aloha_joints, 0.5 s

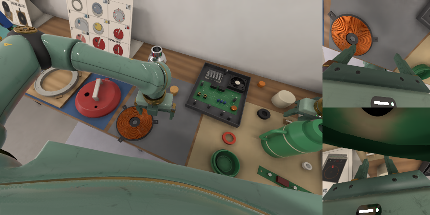R joints 49 71 -64 87 89 -70 -130, 459 -497 58, 21 -5 -98, 21 98 0, 45. L joints 80 27 -100 119 100 -99 124, 341 75 108, 0 0 -100, 0 -100 0, 110. Torso joints 368. Base. Camera 119 12 586, 47 9 -88, 18 -98 0
[1.396, 0.479, -1.740, 2.075, 1.744, -1.726, 2.169, 1.00, 0.847, 1.246, -1.121, 1.525, 1.557, -1.223, -2.277, 0.41, 0.368, 0.000, 0.000, 0.000]

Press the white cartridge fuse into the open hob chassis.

[1.396, 0.479, -1.740, 2.074, 1.744, -1.726, 2.169, 1.00, 0.806, 1.210, -1.125, 1.419, 1.547, -1.150, -2.364, 0.41, 0.368, 0.000, 0.000, 0.000]
